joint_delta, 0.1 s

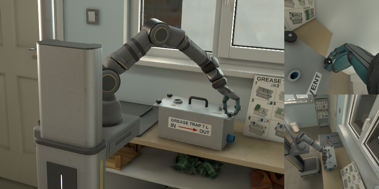R joints 47 42 11 84 -55 51 99, 415 -403 171, 1 0 -100, -24 -97 0, 22, tips 13 21 105, 18 56 106, 3 56 105. Torso joints 575. Base. Camera -1167 -706 692, 88 39 -28, 42 -91 3

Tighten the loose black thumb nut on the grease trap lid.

R520483514534474453460501t500500499i500502500m499502500 B500500500
